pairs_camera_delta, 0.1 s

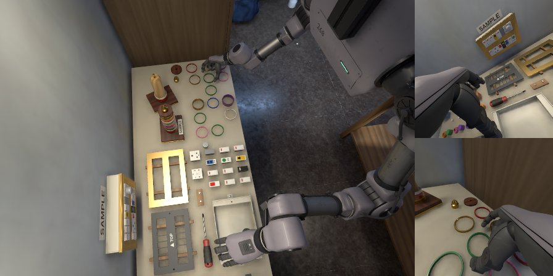R 11 -331 1237, -33 63 71, -65 -69 31, 47, tips 15 4 123, 24 88 125, 5 44 74, -11 40 66, -27 37 59. L 88 317 739, 0 36 93, 95 -28 11, 96, tips 15 12 123, 26 -105 124, 5 -106 125, -16 -106 122, -40 -102 103. Base. Camera 1062, 0 -36 -93

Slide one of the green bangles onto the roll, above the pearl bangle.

R: position x=+0 y=+4 z=+7 grip=-3 thumb thumb_x=+0 thumb_y=+3 thumb_z=-5 index index_x=+0 index_y=-3 index_z=-5 middle middle_x=+0 middle_y=+0 middle_z=-1 ring ring_x=+0 ring_y=+0 ring_z=+0 little little_x=+0 little_y=+0 little_z=+0 | L: position x=+0 y=+0 z=+0
